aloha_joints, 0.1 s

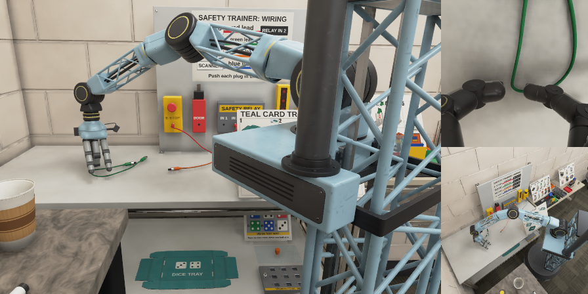R joints -5 75 35 54 -33 63 -140, 876 309 23, -9 5 -99, -99 10 9, 22, tips 0 -24 158, 30 124 157, 0 21 160, -30 125 157. Torso joints 581. Camera -358 591 474, 77 -56 -30, -58 -81 1
[-0.083, 1.312, 0.611, 0.939, -0.581, 1.103, -2.446, 0.14, 0.000, -0.024, 0.158, 0.030, 0.124, 0.157, 0.000, 0.021, 0.160, -0.030, 0.125, 0.157, 0.581]

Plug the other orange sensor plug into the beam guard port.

[-0.078, 1.280, 0.617, 0.951, -0.572, 1.124, -2.445, 0.14, 0.000, -0.023, 0.158, 0.030, 0.124, 0.157, 0.000, 0.021, 0.160, -0.030, 0.124, 0.157, 0.581]
